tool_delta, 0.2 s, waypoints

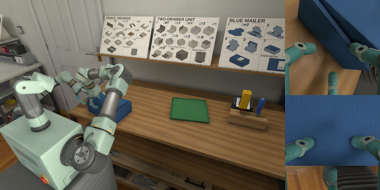R -303 619 913, 18 95 26, 45 16 -88, 70, tips 0 -43 147, 39 21 146, -36 21 147. L -421 673 1035, 69 68 -25, 48 -69 -55, 63, tips 0 40 147, 34 -20 147, -35 -19 147. Base. Camera 738, -2 53 84, 100 4 0

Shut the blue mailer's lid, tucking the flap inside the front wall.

R494503511488479500499t500500500i495502500m499500500 L500500501500500500500t500499500i500500500m500500500 B500500500
